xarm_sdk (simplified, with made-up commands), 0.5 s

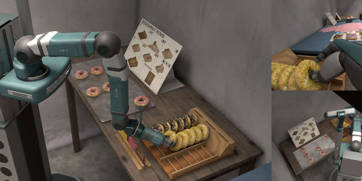R 650 56 869, 62 54 -57, 73 -67 15, 13, tips 15 27 124, 15 65 126, 7 45 65. Base. Camera 836 -1047 1903, -25 78 -57, 95 31 1
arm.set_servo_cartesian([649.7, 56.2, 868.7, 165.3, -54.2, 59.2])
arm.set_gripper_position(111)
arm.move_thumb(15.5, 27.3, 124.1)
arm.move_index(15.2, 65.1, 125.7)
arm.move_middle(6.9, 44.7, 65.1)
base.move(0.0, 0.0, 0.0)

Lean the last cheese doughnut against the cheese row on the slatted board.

arm.set_servo_cartesian([649.0, 54.5, 854.0, 165.3, -54.0, 59.2])
arm.set_gripper_position(0)
arm.move_thumb(15.6, 31.4, 123.1)
arm.move_index(15.3, 61.1, 124.7)
arm.move_middle(6.8, 44.6, 66.3)
